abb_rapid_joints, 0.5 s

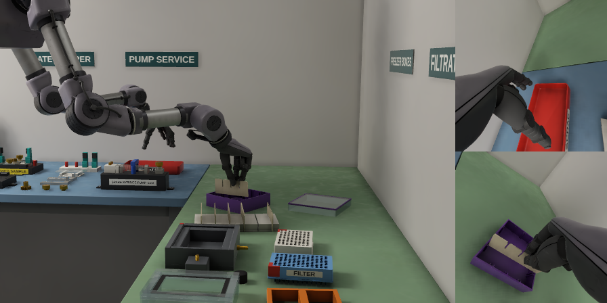R joints 5 22 87 32 -52 -18, 522 -398 934, 8 -2 -100, 97 23 7, 0, tips 15 41 124, 21 53 126, 5 53 125, -12 42 56, -28 39 51. L joints 17 -8 79 -9 -60 2, 587 209 957, 0 0 -100, -100 0 0, 96, tips 15 12 123, 26 -105 124, 5 -106 125, -16 -106 122, -40 -102 103. Torso joints 639. Base. Camera -434 -1781 1290, 55 82 -16, 83 -56 0
T_ROB_R: MoveAbsJ [5.3,22.2,86.9,31.8,-52.0,-18.5], vmax, fine, tool0;
T_ROB_R: g_MoveTo 0.0;
T_ROB_R: Set_thumb [14.8,40.9,124.3];
T_ROB_R: Set_index [20.9,52.7,125.9];
T_ROB_R: Set_middle [5.0,53.4,124.6];
T_ROB_R: Set_ring [-11.7,41.9,56.0];
T_ROB_R: Set_little [-27.5,39.2,51.2];
T_ROB_L: MoveAbsJ [17.4,-8.2,79.1,-9.0,-59.6,1.8], vmax, fine, tool0;
T_ROB_L: g_MoveTo 96.0;
T_ROB_L: Set_thumb [15.0,12.0,123.1];
T_ROB_L: Set_index [25.9,-105.4,124.4];
T_ROB_L: Set_middle [5.0,-106.2,125.3];
T_ROB_L: Set_ring [-16.1,-106.3,121.7];
T_ROB_L: Set_little [-39.7,-102.0,103.2];
Set_torso [638.9];
Set_base [0.0,0.0,0.0];

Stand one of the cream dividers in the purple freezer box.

T_ROB_R: MoveAbsJ [6.5,22.8,83.0,36.8,-51.0,-20.6], vmax, fine, tool0;
T_ROB_R: Set_thumb [17.8,55.8,118.3];
T_ROB_R: Set_index [19.9,44.1,122.3];
T_ROB_R: Set_middle [5.0,48.0,121.9];
T_ROB_R: Set_ring [-11.7,42.9,56.0];
T_ROB_R: Set_little [-27.4,39.8,50.7];
Set_base [0.1,-0.2,0.0];
